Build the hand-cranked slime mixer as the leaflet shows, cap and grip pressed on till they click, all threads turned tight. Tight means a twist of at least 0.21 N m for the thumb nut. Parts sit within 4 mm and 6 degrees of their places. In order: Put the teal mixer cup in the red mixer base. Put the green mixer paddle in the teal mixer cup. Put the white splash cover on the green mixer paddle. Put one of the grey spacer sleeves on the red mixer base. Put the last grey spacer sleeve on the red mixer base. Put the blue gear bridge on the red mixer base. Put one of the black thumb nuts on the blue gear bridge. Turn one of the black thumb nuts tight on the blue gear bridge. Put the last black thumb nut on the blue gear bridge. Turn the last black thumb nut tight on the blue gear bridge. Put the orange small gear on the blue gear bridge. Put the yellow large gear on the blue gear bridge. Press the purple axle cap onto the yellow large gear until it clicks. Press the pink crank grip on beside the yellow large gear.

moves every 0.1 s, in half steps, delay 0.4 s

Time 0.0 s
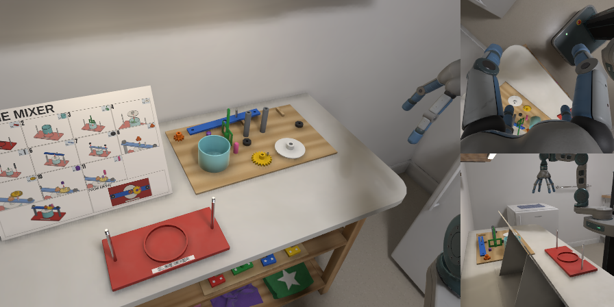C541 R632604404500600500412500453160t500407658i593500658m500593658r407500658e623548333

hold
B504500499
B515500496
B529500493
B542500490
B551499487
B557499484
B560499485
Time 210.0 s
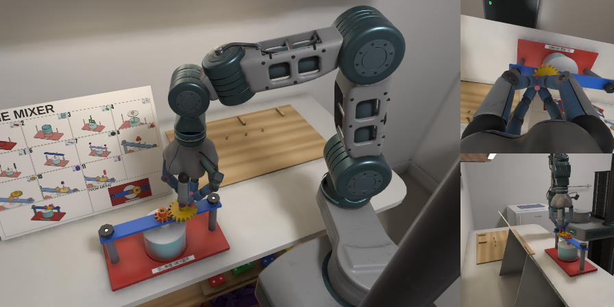C541 R493639378499600500402499521009t500486656i514500656m500515656r485500656e562550380

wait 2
Rt500512494i481500489m500481489r519500489
Rt500502499i497500498m500497498r503500498
Rt500498500i502500500m500502500r498500500
Rt500496500i504500500m500504500r497500500
Rt500494500i507500500m500506500r494500500
Rt500493500i508500500m500506500r493500500
Rt500495501i506500501m500505501r495500501
hold
R500492500t500499501
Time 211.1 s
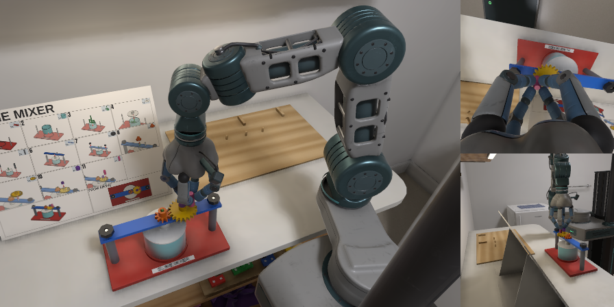C541 R493639378499600500402499521016t500483656i517500656m500518656r482500657e562550380

R500476500
R503454499t500490500i510500500m500510500r490500500
R509432497t500478500i522500500m500522500r478500500
R520420492t500477500i524500500m500524500r476500500
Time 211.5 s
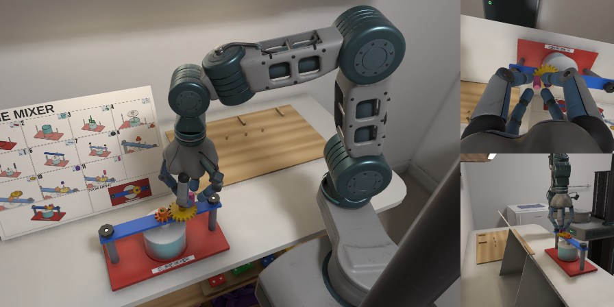C541 R493639378499600500402499521028t500477657i524500657m500523657r476500657e562550380

R538418482
R554428476i508500500
R567444470t500498500
R569466471
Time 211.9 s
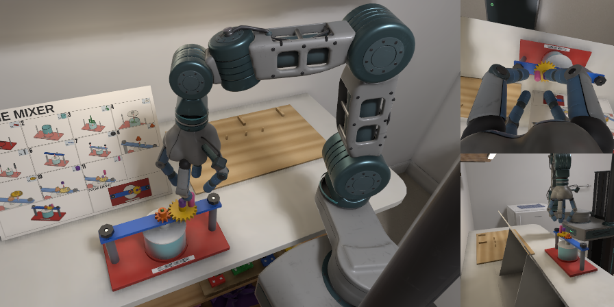C541 R494628378499600500402499521057t500461658i537500658m500537658r462500658e565549380

R561490476
R544508484499500497500
R524518489
R508518495499500497500
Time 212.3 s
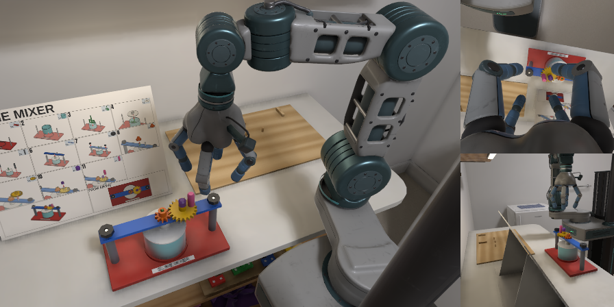C541 R506614372498600500402498521079t500451657i549500658m500549657r450500658e577548380

R501512498
hold
hold
hold
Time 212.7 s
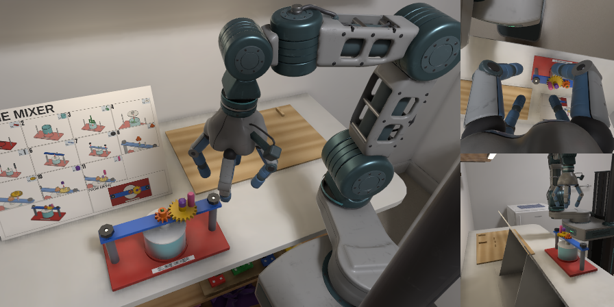C541 R513615369499600500402499521080t500451657i549500658m500550657r450500658e585548382

hold
hold
hold
hold
